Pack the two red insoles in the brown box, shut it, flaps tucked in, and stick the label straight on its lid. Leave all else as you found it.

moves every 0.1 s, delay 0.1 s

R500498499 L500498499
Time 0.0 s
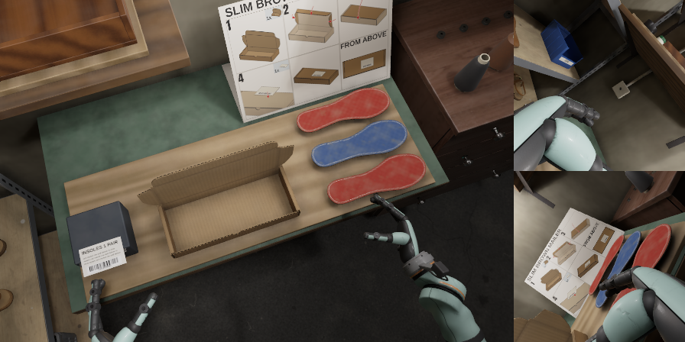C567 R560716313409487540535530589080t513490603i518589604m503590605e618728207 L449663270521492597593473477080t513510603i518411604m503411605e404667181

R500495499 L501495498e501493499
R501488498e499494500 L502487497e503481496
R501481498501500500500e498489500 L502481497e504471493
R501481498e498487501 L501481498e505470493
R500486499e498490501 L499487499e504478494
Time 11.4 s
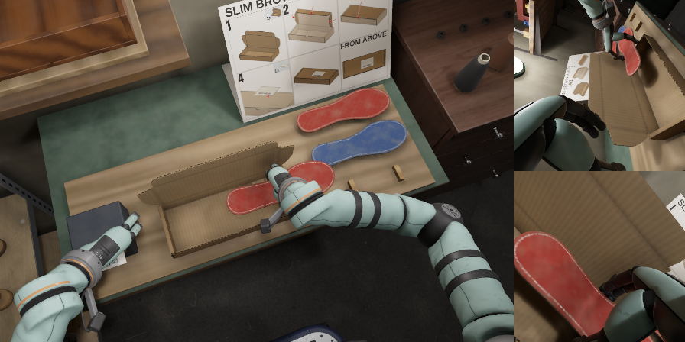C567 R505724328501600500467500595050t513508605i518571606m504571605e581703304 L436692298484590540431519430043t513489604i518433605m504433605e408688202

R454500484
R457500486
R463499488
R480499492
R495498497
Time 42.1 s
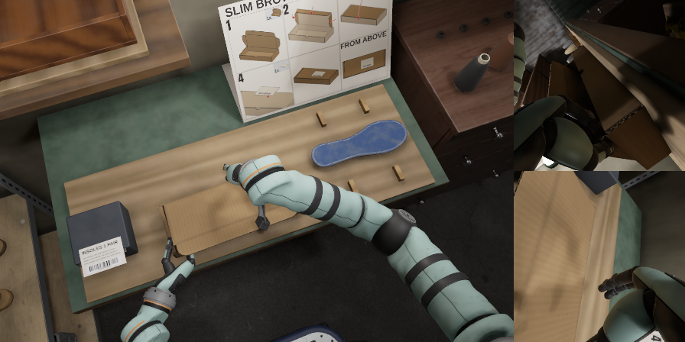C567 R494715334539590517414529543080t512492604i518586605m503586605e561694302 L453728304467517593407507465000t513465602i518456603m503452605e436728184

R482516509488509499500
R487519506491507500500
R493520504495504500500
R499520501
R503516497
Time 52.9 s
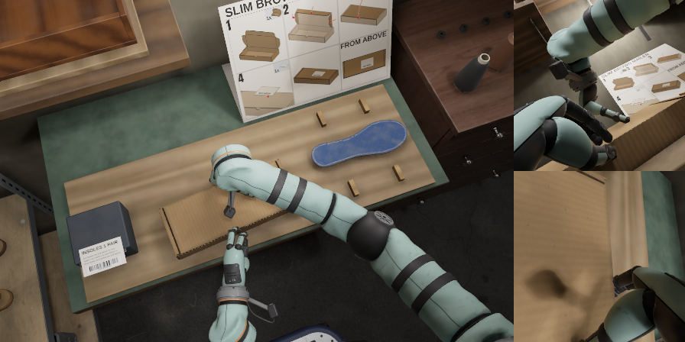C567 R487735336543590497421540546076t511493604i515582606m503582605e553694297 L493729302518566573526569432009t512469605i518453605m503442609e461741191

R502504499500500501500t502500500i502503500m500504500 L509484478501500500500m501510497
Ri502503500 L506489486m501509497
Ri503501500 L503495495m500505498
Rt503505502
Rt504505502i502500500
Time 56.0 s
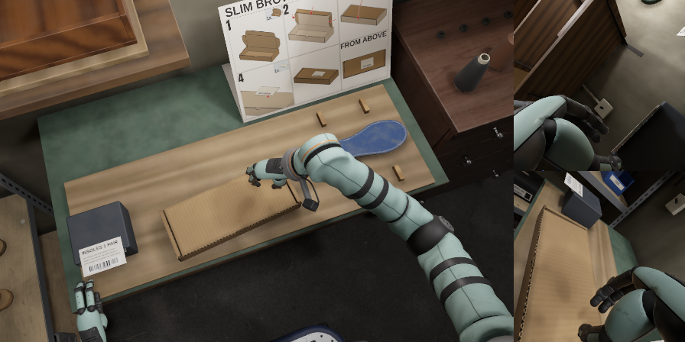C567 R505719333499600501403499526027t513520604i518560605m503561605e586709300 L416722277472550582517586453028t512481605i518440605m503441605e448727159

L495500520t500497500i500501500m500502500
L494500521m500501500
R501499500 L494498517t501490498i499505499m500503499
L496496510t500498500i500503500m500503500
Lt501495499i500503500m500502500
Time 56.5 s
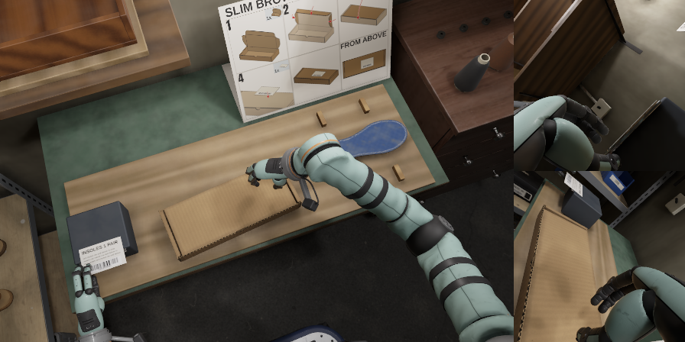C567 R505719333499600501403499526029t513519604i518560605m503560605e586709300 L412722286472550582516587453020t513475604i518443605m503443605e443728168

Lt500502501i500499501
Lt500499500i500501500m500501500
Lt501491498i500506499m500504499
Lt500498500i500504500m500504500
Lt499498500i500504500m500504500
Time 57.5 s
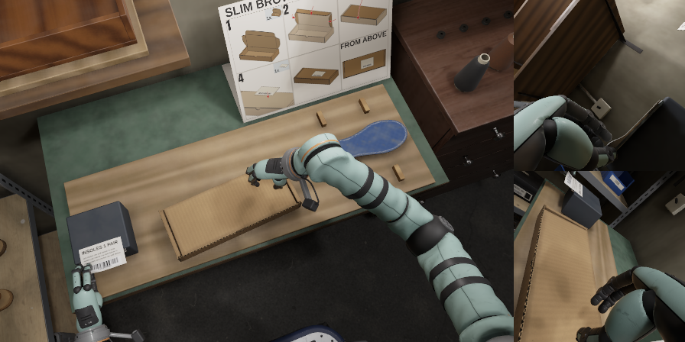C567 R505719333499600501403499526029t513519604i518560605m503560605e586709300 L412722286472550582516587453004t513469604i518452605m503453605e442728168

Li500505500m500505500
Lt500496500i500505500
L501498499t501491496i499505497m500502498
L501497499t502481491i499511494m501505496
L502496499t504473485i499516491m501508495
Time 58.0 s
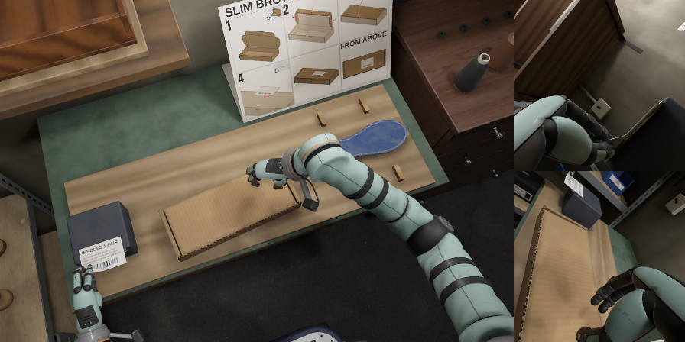C567 R505719333499600501403499526029t513519604i518560605m503560605e586709300 L412722286472550582516587453000t513466605i517456605m503456605e442728168

L502495498t503475487
L502494497m500509495
L502494496i500516492
L502494496
Li500515492
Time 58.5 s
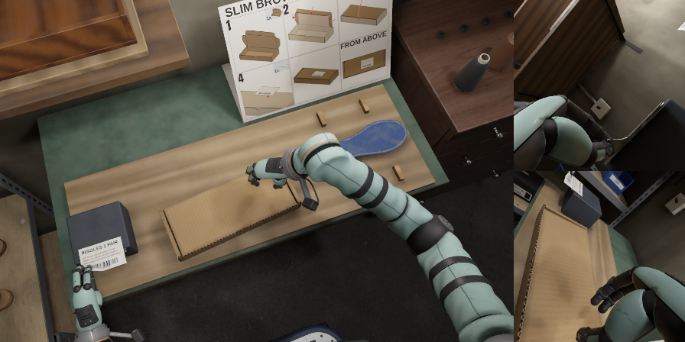C567 R505719334499600501403499526029t513519604i518560605m503560605e586709300 L412721287472550582516586452000t512464604i516457604m503456605e441728167

L502494496
hold
L502494495
L502493495
hold
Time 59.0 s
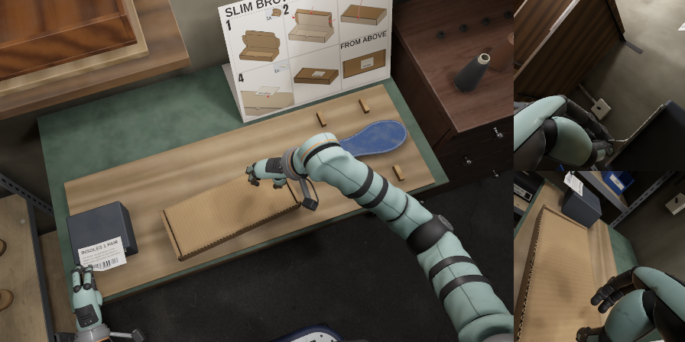C567 R505719334499600501403499526029t513519604i518560605m503560605e586709300 L413721286472550582516586452000t512465604i518458604m502456605e441727167

L501494495
L501494495t504475487i499513493m502510495
hold
hold
Li500515492
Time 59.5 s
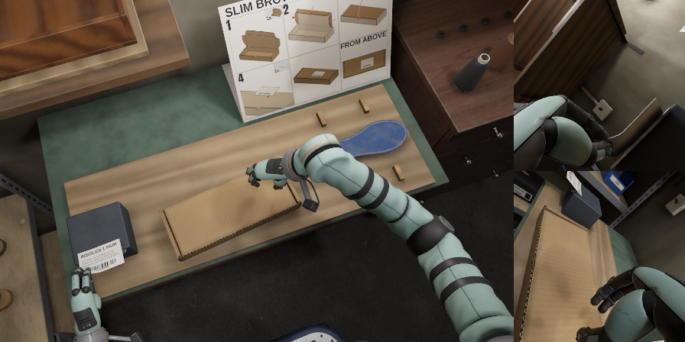C567 R505719333499600502403499526029t513519604i518560605m503560605e586709300 L413719285472550582516587453000t512464604i516457604m505457604e441727166

hold
hold
L503493498500499500500
L505487497500498500500
L510481499500493500500e495497503
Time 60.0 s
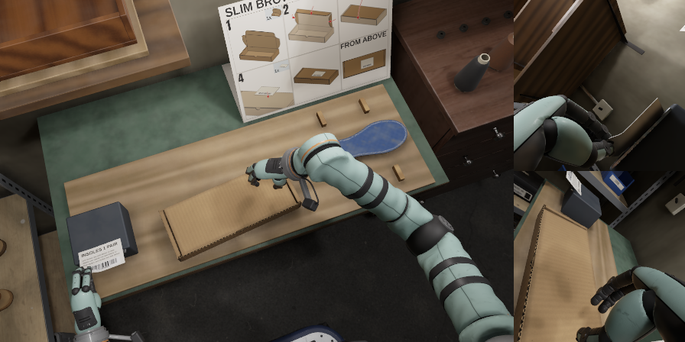C567 R505719333499600501403499526029t513519604i518560605m503560605e586709300 L413718285471550581517586453000t513464604i519458604m505456605e440726166

L518478502500489500500e500504511
L530484511500492500500e506512521
L541493520499497500500
L546498524498500499500i498514493
L547500525498502499500
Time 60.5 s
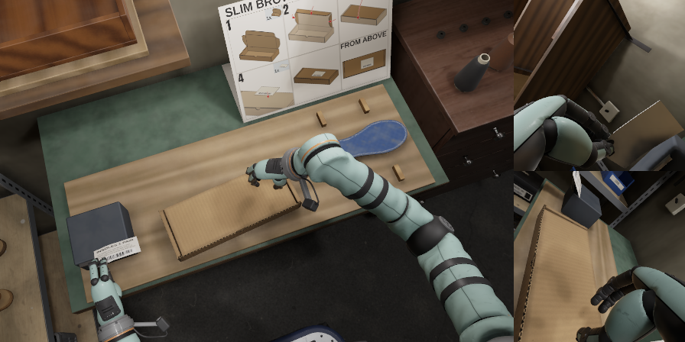C567 R505719333499600501403499526029t513519604i518560605m503560605e586709300 L428712291462551577523586454000t513464604i519458604m505456605e444732178

L547500526498503499500e517514535
L547501525e519512535
L547501525498502499500
L547501525498503499500
L547501525499503499500
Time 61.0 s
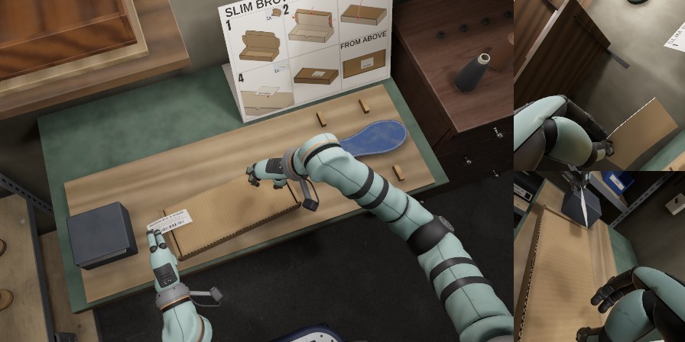C567 R505719333499600501403499526029t513519604i518560605m503560605e586709300 L454713306465555576523584450000t512464604i516457604m505457605e457740197

L546501525498502499500e525504533
L543503523498502499500e510498533
L537506520499502499500e499494529
L523513512499502500500e497496515
L509520503e499500500
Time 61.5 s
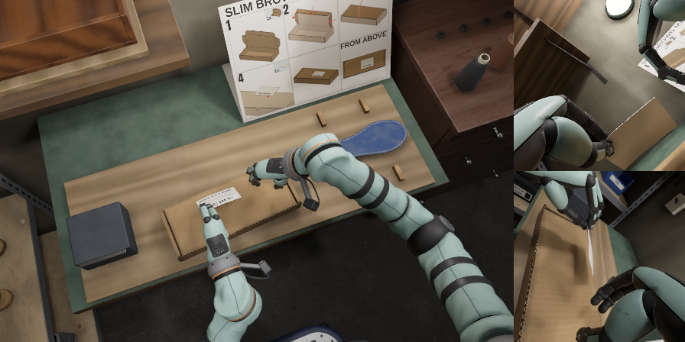C567 R505719333499600501403499526029t513519604i518560605m503560605e586709300 L476716319468557576522582447000t512464604i516457604m505457605e464739212

L503518497e500502493
L502513494e500501492
L503510493
L503509493
L502505496
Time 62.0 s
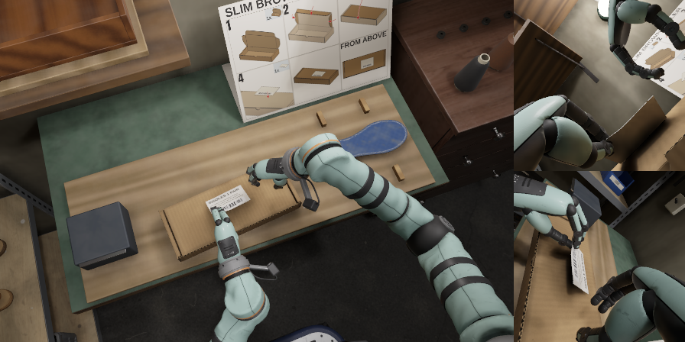C567 R505719333499600501403499526029t513519604i518560605m503560605e586709300 L479725317469557576522582447000t512464604i516457604m505457605e464740207

hold
L500499499
hold
hold
Lt505476487i500516492
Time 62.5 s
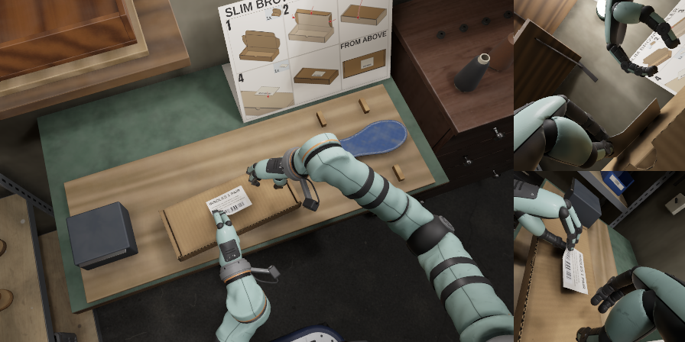C567 R505719333499600501403499526029t513519604i518560605m503560605e586709300 L479726317469558576522582447000t512464604i516457604m505457605e465741207

hold
L499499499
Li499514493
hold
hold
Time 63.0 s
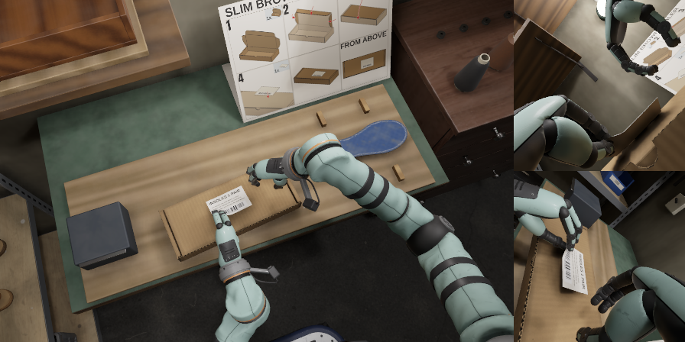C567 R505719333499600501403499526029t513519604i518560605m503560605e586709300 L478726317469558576522582447000t513464604i517457605m505457605e464740207

R489505496499500497500
R478510493498500493500 L500500499i500515492m499509495
R474512491498500491500
R475512491498500492500
R483511493499500495500 Lm501506496
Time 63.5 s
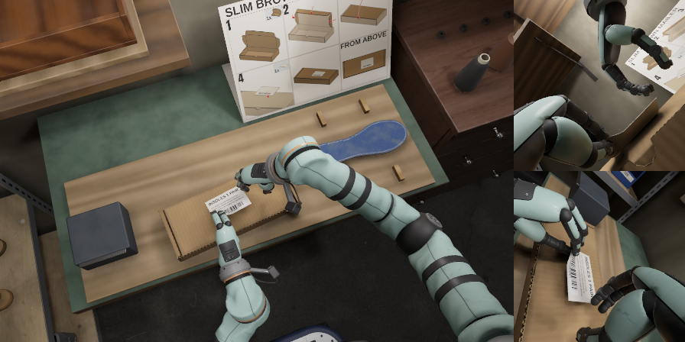C567 R496724331510600498404510525029t513519604i518560605m503560605e575706301 L478727317469558576522582447000t513464604i517457604m503457604e464741207

R492510496500500498500 Lt503482491i500512494m501504497
R497510497 L502498499t501494497i500504498m500502499
R499510498 Lt500501500i499499500m499500500
R500507499 Lt500501500i499498500m500499500
R501507499i500503501m500502501 Lt500502500i500498500m500498500
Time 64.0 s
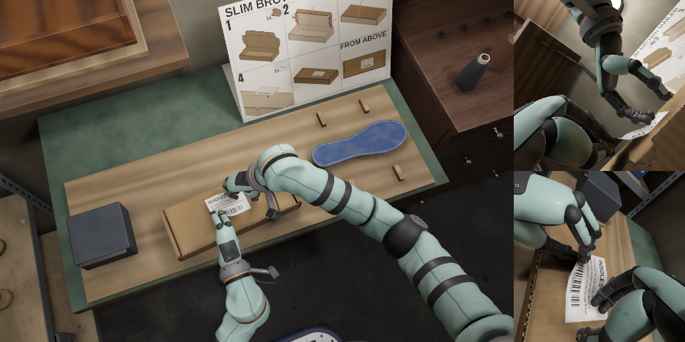C567 R492729329512599498404512525027t513519604i517558604m503559604e572706299 L479727316469557576521582447000t513466604i517456605m502456605e464740207

Ri500504501 Lt500502500i500497500m500497500
Ri501505502m500504502 Lt500506500i500494500m500493500
Ri501506502 Lt500509501i500493501m500493501
Ri501507502m500505502 Lt500510501m500494501
Ri501508502 Lt500508501i501497501
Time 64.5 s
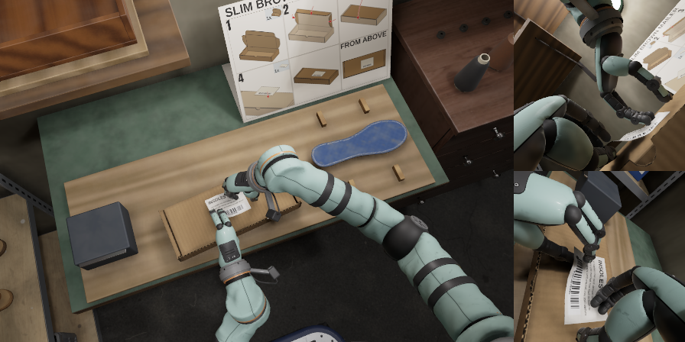C567 R492729329512599498404512525026t513518604i517557604m503558604e572706299 L479727316469557576522582447011t513472604i517449605m503449605e464740207

Rm500506502 Lt500506500m501498500
Ri501509502 L498498498
Ri501510502m500507502 L495498497
Rm500507503 L494498495t499502500
Ri501510502 L494499493t498501500
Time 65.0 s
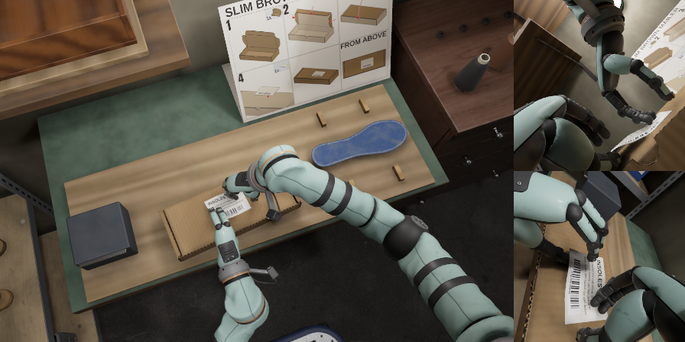C567 R492729329511599498404512525027t513518604i518558605m504559605e573706299 L477726316469557576521582447019t514479604i518447606m504446605e463740206

Ri501511502 L494499493t499498500
Rm500507503 L494499494t500497500
Ri501512501 L495500495t500496500
Rm499507502 L495499496
hold
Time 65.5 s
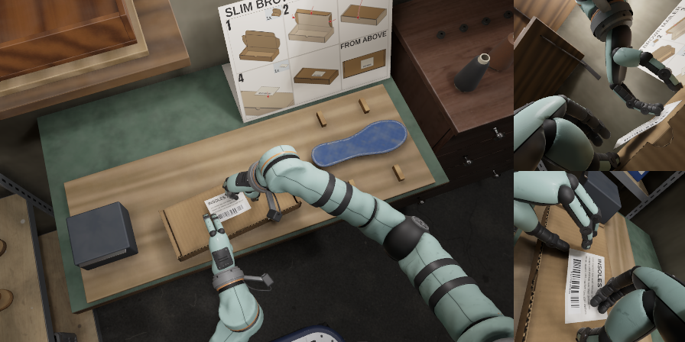C567 R492728329511599498404511525028t513518604i518558605m504560605e573706299 L475727312469557576521582447017t513476604i518447606m504446605e461740202

Ri500513501
Rm499508502
hold
hold
Ri501514502m500508503
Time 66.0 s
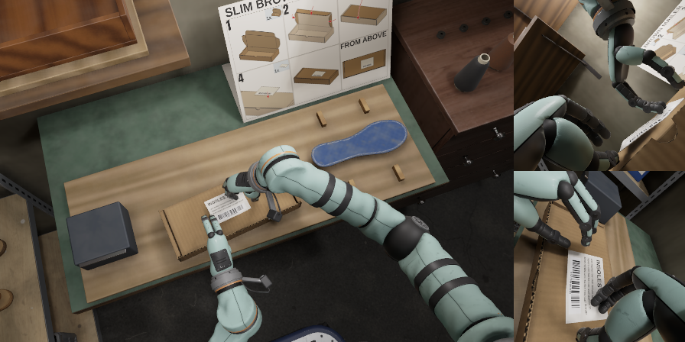C567 R492729329511599498404512525029t513518604i517559605m503560605e573706299 L474726312469557576521582447016t513475604i518447606m504446605e461740202

L499500501
L498501501
Ri501514501 L498500501
hold
Ri501514500
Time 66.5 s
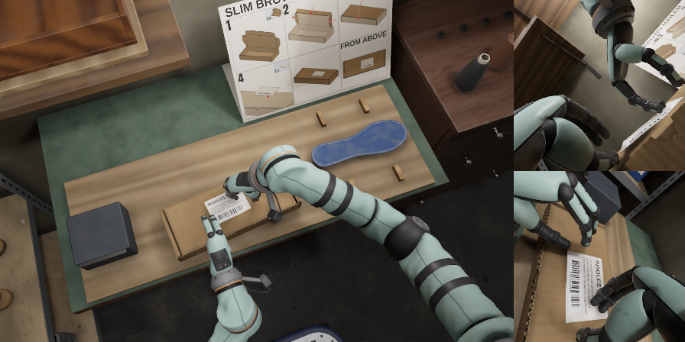C567 R492728329511599498404511525029t513518604i518559606m503561606e573706299 L474727312469557576521582447016t513475604i518447606m504446605e461740202

Ri501515500
L497498498
L493497493
R499505499500501502500 L490491492e490498494
R499499497502501510500 L489481493e489497499
R493497494503500511500 L484475493499499499500t500506500i500494500m500494500e489496501
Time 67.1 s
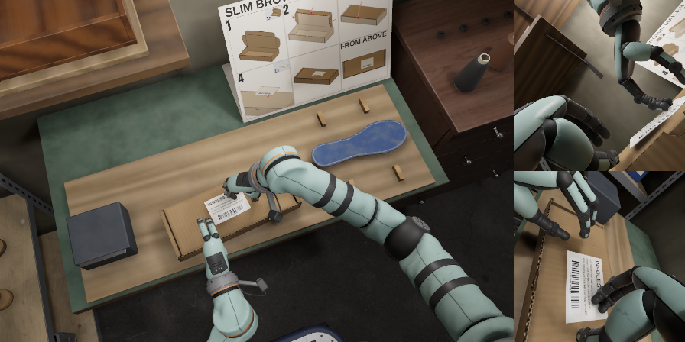C567 R492728329507600499404507526034t513518604i518568606m503562606e575709298 L471724310469557576521582447016t513475604i518447606m504446605e458740200

R485497490i500496500m500504500 L478474489497498498500t500512500i500488500m500489500e487495499
R484500490500500502500i499489500m500498499 L471478484495497498500t500516500i500484500m500486500e485494496
R491505493i499488499m500494498 L464484480493496497500t500518500i500482499m500484500e483494493
R498507497500500500500m500494498 L463488481492496496500t500518500i500482499m500482500e484494493
R501506499m501495499 L469491485493496497500t500518499i500482499m500481500e487494495
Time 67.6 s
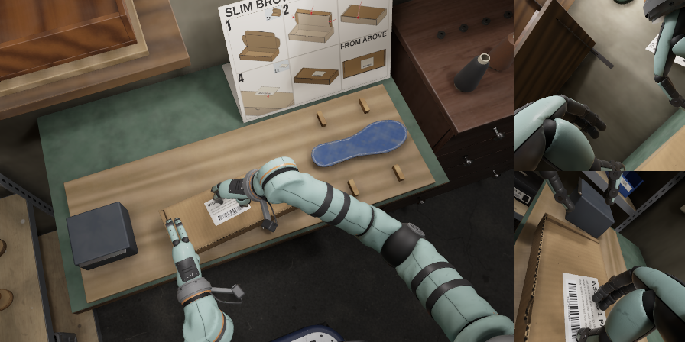C567 R485729325498600501403498526032t512518604i518562605m503564605e572711296 L455713302469566568528575440052t513493605i518427605m504429605e449737197

R502501500i500499500m501496500 L479494491495497498500t500515499i500487499m500485500e491495498
R501496499t501503500i500498500m501499500 L491497496
R495494497t501508499i500495500m500499500 Li500498499
R484494491t500499500i500500501e489489504 Li500499500
R483499490i500501500e490489504
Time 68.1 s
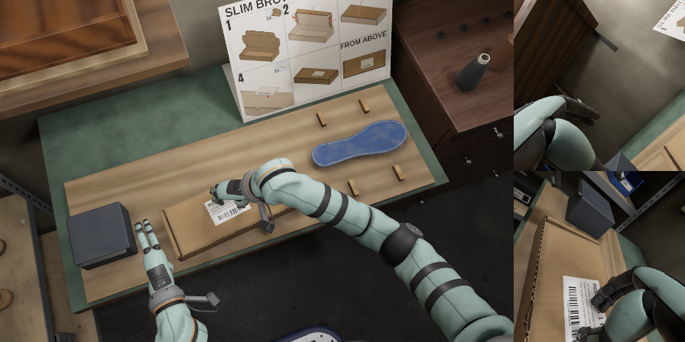C567 R483728325499600501403499526025t513522604i517558605m504561605e570709297 L448712299468571563532571437080t513510603i518412604m503411606e447735196

R491506494 L501498499
R498507498
R501504499
R501501499i501502501m500501501
R500496499m500501501
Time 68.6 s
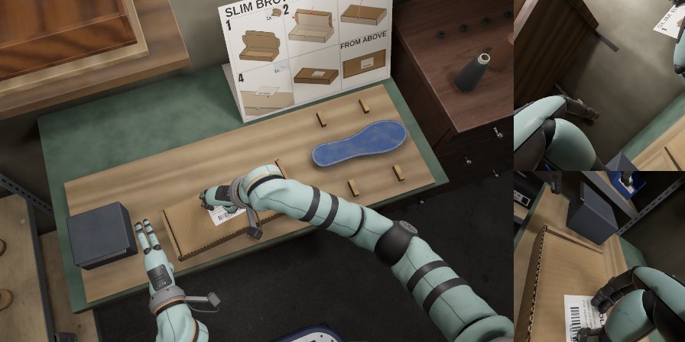C567 R479729322499600501403498526028t512519604i517559605m503560604e568708297 L448711298468571563532571437080t512511603i518411604m503411606e447735196

R494494496e495492504
R484495491i500501500e491484507
R483499491e491484506
R491505495e496492503
R498506498e500498501
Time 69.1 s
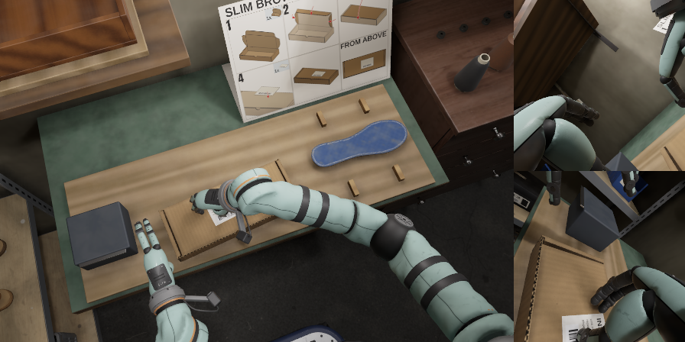C567 R473729320499600501403499526030t512518604i518561606m503561605e565702299 L447711298468571563532571437080t512511603i518411604m503411606e447735196

R502504499i499500500
hold
Ri500499500
Rt501500500
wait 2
Rt502500501
hold
L502498499
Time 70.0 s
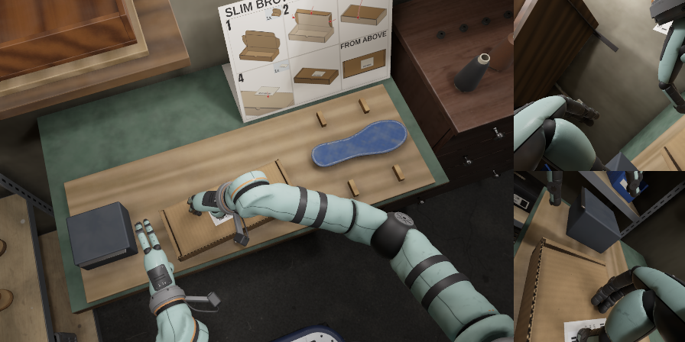C567 R472729319499600501403498526030t512518604i518561605m503560605e565702300 L448711298468571563532571437080t512511603i518411604m503411606e447735196

Rm500501501
hold
Rt502499500
hold
R502502500
R507492500
R514479500t502496500i500502500m500504501
R522470500501501503500t500492500i500508500m500508500
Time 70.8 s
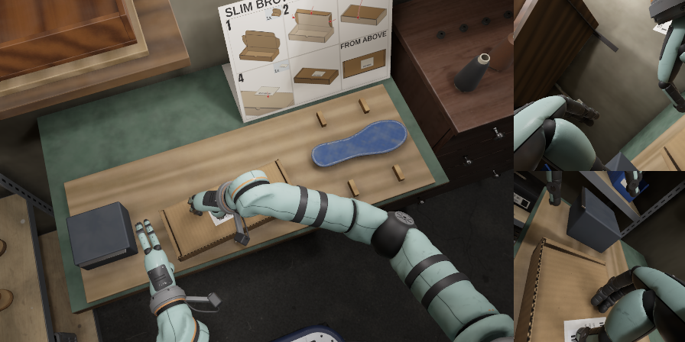C567 R474727320499600501403499526030t514518605i518560605m503561606e568701301 L448711298468571563532571437080t512511603i518411604m503411606e447735196

R530470499502503507500t499487500i500514500m500513499
R538474500503505511500t499484500i500517500m500515499
R543478501505506514500t499485500i500518499m500517499
R545480501506506516500t500484499m500516500
R545481501505506516500i500507500
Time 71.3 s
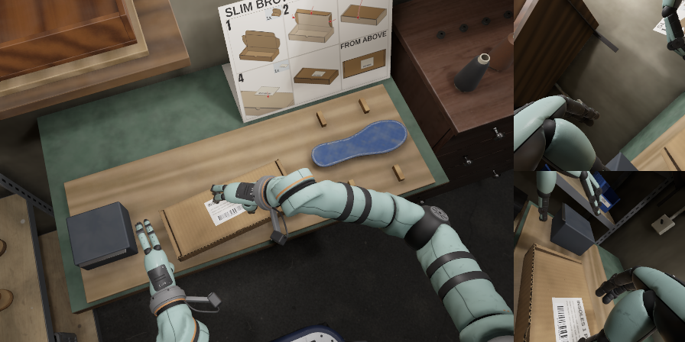C567 R492713320480598509408478533071t513498605i518582605m503582605e591707302 L448711298468571563532571437080t513511603i518411604m503411606e447735196

R541484500504506514500t500493499i500504500e543519483
R534486500504505512500i500503499e534517483
R520491500503503507500
R507497500
hold
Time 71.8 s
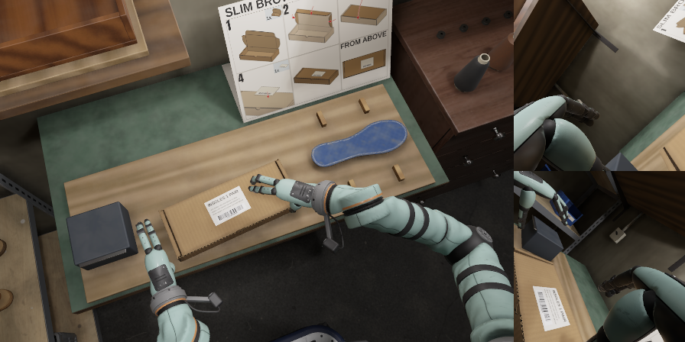C567 R508706321461590518418457538080t513489603i518586605m503590605e607714295 L448711298468571563532571437080t512511603i518411604m503411606e447736196

R500499499
hold
hold
hold
R500498498
hold
